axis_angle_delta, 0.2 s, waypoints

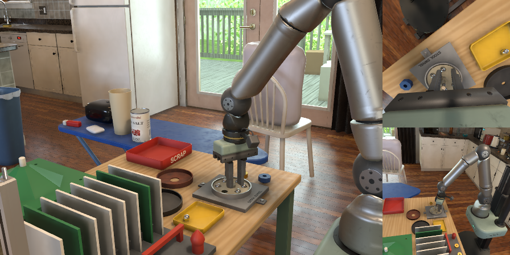R 399 -43 56, 0 0 -100, 48 88 0, 24. Base. Camera -58 817 533, 54 -78 -32, -83 -56 -2

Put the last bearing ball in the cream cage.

position: 1.4 3.3 1.0; rotation: 0.00 0.00 1.00 6.5
base: 0.0 0.0 0.0
